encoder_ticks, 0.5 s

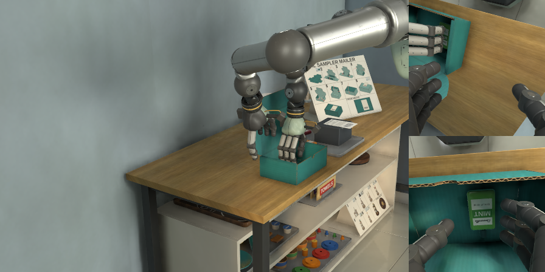R joints 79 -4 -113 77 -66 -6 82, 459 75 818, 1 0 -100, 0 100 0, 59, tips 0 -39 145, 23 38 146, 0 38 146, -23 37 146. L joints 71 71 -87 111 -59 5 48, 466 278 927, 8 -41 -91, -17 89 -42, 92, tips 0 56 145, 23 -54 147, 0 -54 147, -23 -55 147. Torso joints 807. Base. Camera -379 1564 1473, 61 -73 -32, -78 -63 -4
2949,2000,766,2922,1297,1979,2978,59,0,-39,145,23,38,146,0,38,146,-23,37,146,2854,2855,1059,3309,1374,2105,2599,92,0,56,145,23,-54,147,0,-54,147,-23,-55,147,807,0,0,2048

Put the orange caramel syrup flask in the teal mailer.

3035,2169,792,3110,1262,1986,2982,60,0,-39,145,23,38,146,0,38,147,-23,38,146,2854,2855,1059,3309,1373,2104,2599,92,0,56,145,23,-54,147,0,-54,147,-23,-54,147,807,0,0,2048
